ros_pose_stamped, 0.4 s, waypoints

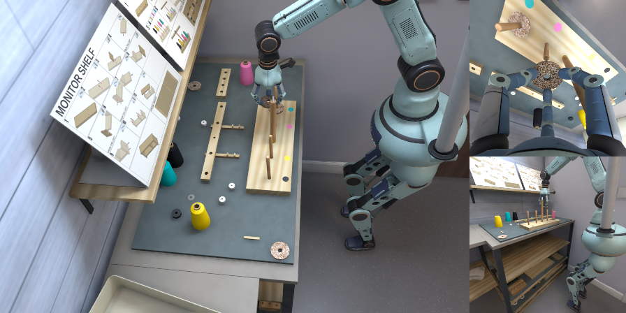R 478 60 1063, 0 0 -100, 0 100 0, 40, tips 0 -27 146, 24 15 147, -25 14 147. Base. Camera 463 1076 2053, 9 -61 -79, -100 -6 -8
pose: {position: {x: 0.4776, y: 0.0601, z: 1.0631}, orientation: {x: 0.000, y: -1.000, z: -0.001, w: 0.001}}
gripper: {position: 0.0399}
thumb: {thumb_x: 0.0000, thumb_y: -0.0272, thumb_z: 0.1464}
index: {index_x: 0.0235, index_y: 0.0149, index_z: 0.1465}
middle: {middle_x: -0.0252, middle_y: 0.0139, middle_z: 0.1468}
base: {forward: 0.0000, left: 0.0000, turn_left: 0.000}

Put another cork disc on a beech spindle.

pose: {position: {x: 0.4567, y: 0.0458, z: 1.0454}, orientation: {x: 0.001, y: -1.000, z: -0.003, w: 0.001}}
gripper: {position: 0.0252}
thumb: {thumb_x: 0.0000, thumb_y: -0.0093, thumb_z: 0.1394}
index: {index_x: 0.0027, index_y: 0.0019, index_z: 0.1363}
middle: {middle_x: -0.0022, middle_y: 0.0009, middle_z: 0.1356}
